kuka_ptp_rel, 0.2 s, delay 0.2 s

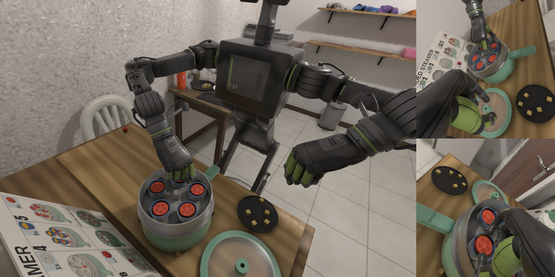R joints 81 23 -83 85 96 -58 -25, 495 32 952, 0 0 -100, 14 99 0, 20, tips 17 22 107, 17 71 108, 6 43 68, -10 41 61, -21 40 55. L joints 92 82 -77 110 114 -71 -32, 407 313 1067, 1 0 -100, -50 86 -1, 9, tips 15 -29 124, 15 -64 125, 6 -43 75, -10 -40 66, -21 -39 59. Torso joints 426. Base. Camera 772 302 1378, -67 -45 -59, -60 80 8

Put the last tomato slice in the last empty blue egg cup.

R: GRIP(29.6)
R: SET_thumb({thumb_x 0.4, thumb_y -1.5, thumb_z -1.1})
R: SET_middle({middle_x 0.0, middle_y -0.1, middle_z 1.0})
R: SET_ring({ring_x 0.0, ring_y 0.0, ring_z 2.2})
R: SET_little({little_x -0.1, little_y 0.0, little_z 1.0})
L: GRIP(9.0)
